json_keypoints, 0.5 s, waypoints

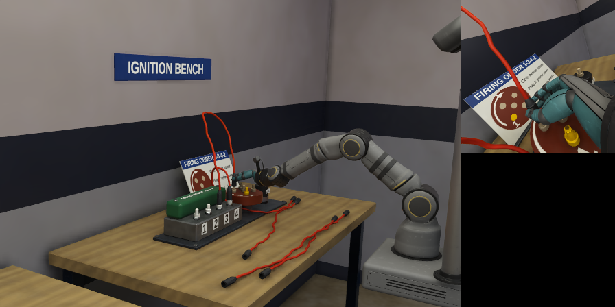R 745 -70 139, 92 24 -30, 26 -97 0, 12, tips 13 26 104, 18 50 105, 3 50 105. Base. Camera -188 1631 556, 48 -86 -16, -87 -50 3
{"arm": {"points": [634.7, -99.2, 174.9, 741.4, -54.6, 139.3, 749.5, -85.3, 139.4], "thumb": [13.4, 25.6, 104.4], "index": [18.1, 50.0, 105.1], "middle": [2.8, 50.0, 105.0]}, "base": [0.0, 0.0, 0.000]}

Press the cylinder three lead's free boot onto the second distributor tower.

{"arm": {"points": [632.8, -96.0, 165.2, 740.9, -56.8, 129.3, 746.1, -76.1, 129.4], "thumb": [17.5, 57.3, 88.9], "index": [16.3, 28.5, 94.7], "middle": [3.8, 38.0, 99.0]}, "base": [0.0, 0.1, 0.000]}
